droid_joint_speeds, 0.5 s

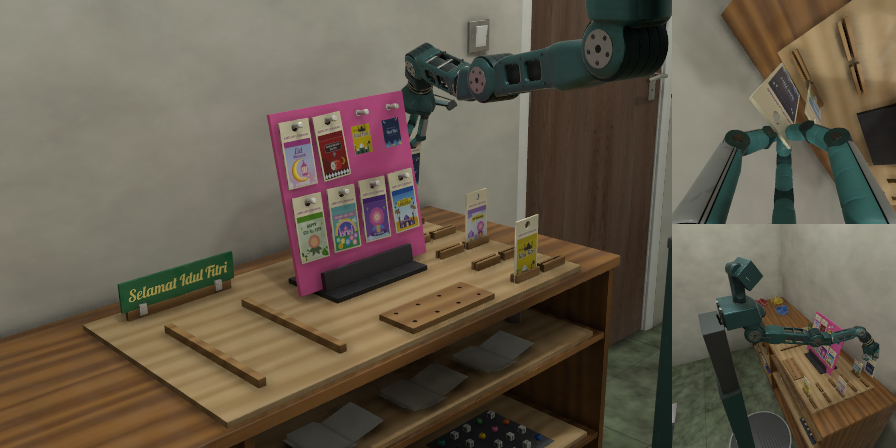R joints 18 70 30 -24 -57 -121, 753 -237 229, 34 6 -94, -41 91 -9, 2, tips 0 -8 153, 9 5 148, -8 5 153. Torso joints 682. Base. Camera -566 1298 676, 68 -67 -30, -71 -70 -4

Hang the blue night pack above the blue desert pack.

[0.00, 0.00, 0.01, 0.00, 0.00, 0.00, 1.00, 0.000, 0.000, 0.000, 0.000, 0.000, 0.000, 0.000, 0.000, 0.000, 0.096, 0.000, 0.000, 0.000]
